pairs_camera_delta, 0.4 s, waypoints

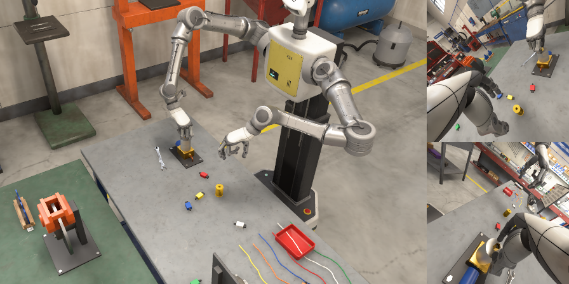R -135 -27 1890, -3 77 64, 62 51 -59, 14, tips 16 29 122, 18 73 124, 7 47 80, -11 44 71. L 84 52 1626, -3 78 63, 100 -3 8, 65, tips 12 -10 134, 26 -91 135, 6 -91 135, -11 -43 72. Base. Camera 1299, 3 -77 -63

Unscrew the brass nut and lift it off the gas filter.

R: position x=+0 y=+0 z=+0 rotation rx=-0.9 ry=+21.1 rz=+17.1 grip=-1 thumb thumb_x=+0 thumb_y=+0 thumb_z=+0 index index_x=+0 index_y=+0 index_z=+0 middle middle_x=+0 middle_y=+0 middle_z=+0 ring ring_x=+0 ring_y=+0 ring_z=+0 | L: thumb thumb_x=+0 thumb_y=+0 thumb_z=+0 index index_x=+0 index_y=+0 index_z=+0 middle middle_x=+0 middle_y=+0 middle_z=+0 ring ring_x=+0 ring_y=-1 ring_z=-1 | base forward=+0 left=+0 turn_left=+0.0
